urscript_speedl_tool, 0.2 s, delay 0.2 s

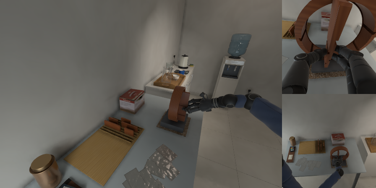R 316 476 746, -68 50 53, 57 -9 82, 9, tips 0 -16 176, 15 16 178, -15 15 178. Base. Camera 657, 0 45 89, 100 0 0

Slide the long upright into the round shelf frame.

speedl(in_tool([0.011, -0.002, 0.014, 0.00, 0.00, 0.00]), a=5)
rq_move(255)
set_thumb([0.000, 0.000, 0.000])
set_index([0.000, 0.000, 0.000])
set_middle([0.000, 0.000, 0.000])
set_base([0.000, 0.000, 0.00])
